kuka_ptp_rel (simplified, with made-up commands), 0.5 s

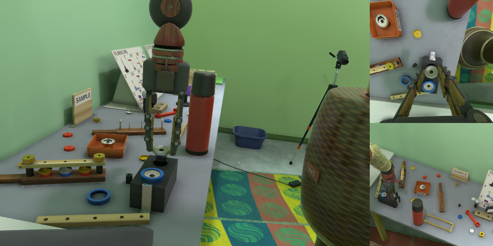R joints -1 25 27 100 0 27 -89, 559 8 106, 0 0 -100, -100 1 0, 38. Torso joints 183. Camera 542 586 350, -5 -95 -32, -100 2 8

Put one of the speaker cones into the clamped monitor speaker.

PTP_REL {A1 0.12, A2 2.04, A3 1.00, A4 -1.06, A5 0.02, A6 -1.98, A7 -0.15}
GRIP(35.6)
